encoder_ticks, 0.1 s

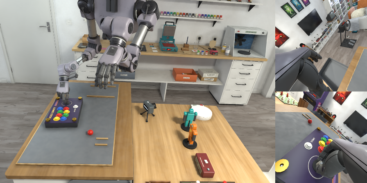R joints -24 5 107 29 -51 -39, 312 -237 956, 1 2 -100, 86 51 2, 11, tips 15 33 124, 22 60 126, 5 59 125, -12 43 56, -28 40 51. L joints 40 -3 105 -3 -108 -1, 589 256 1362, 0 0 -100, -100 0 0, 96, tips 15 12 123, 26 -105 124, 5 -106 125, -16 -106 122, -40 -102 103. Torso joints 747. Base. Camera 1229 645 1723, -82 -32 -48, -40 92 7
1774,2110,3261,2373,1471,1608,11,15,33,124,22,60,126,5,59,125,-12,43,56,-28,40,51,2498,2015,3244,2013,823,2039,96,15,12,123,26,-105,124,5,-106,125,-16,-106,122,-40,-102,103,747,0,0,2048

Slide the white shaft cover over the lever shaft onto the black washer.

1779,2112,3303,2363,1427,1626,26,15,25,124,23,69,126,5,68,125,-12,42,60,-27,39,54,2499,2015,3243,2013,823,2039,96,15,12,123,26,-105,124,5,-106,125,-16,-106,122,-40,-102,103,747,0,0,2048
